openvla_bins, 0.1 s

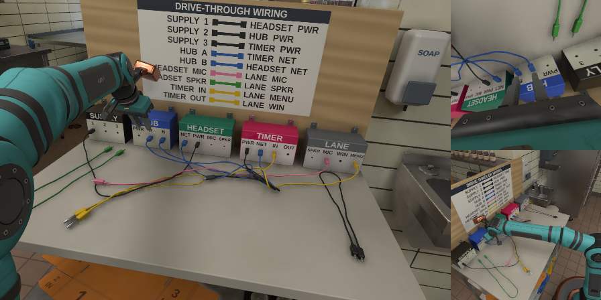R -264 -80 929, 11 56 82, -94 -20 27, 26. Base. Camera 490, 6 -89 -46

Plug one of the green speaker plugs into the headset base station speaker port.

112 134 132 128 131 129 60 128 128 128
